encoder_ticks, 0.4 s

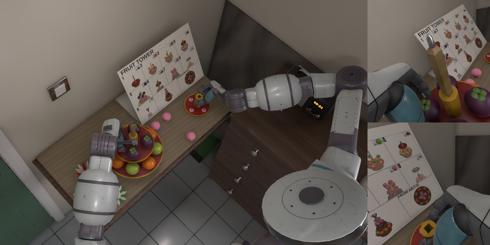R joints 107 71 -109 117 -151 53 -36, 717 -346 78, 43 46 -77, 58 -80 -16, 27, tips 22 33 152, 30 78 154, 5 83 154. L joints 80 41 -51 102 66 -71 24, 756 93 186, -10 -17 -98, -87 49 0, 59, tips 22 -18 153, 30 -97 155, 5 -96 155. Torso joints 489. Base. Camera 193 463 1577, 28 -39 -88, -70 -71 9
3261,2852,804,3382,327,2656,1634,27,22,33,152,30,78,154,5,83,154,2954,2515,1463,3214,2795,1237,2320,59,22,-18,153,30,-97,155,5,-96,155,489,0,0,2048

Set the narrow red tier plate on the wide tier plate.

3285,2862,817,3402,363,2679,1608,12,23,48,149,30,69,152,6,77,153,2981,2520,1464,3213,2810,1216,2326,57,22,-19,153,30,-96,155,5,-96,155,490,0,0,2048
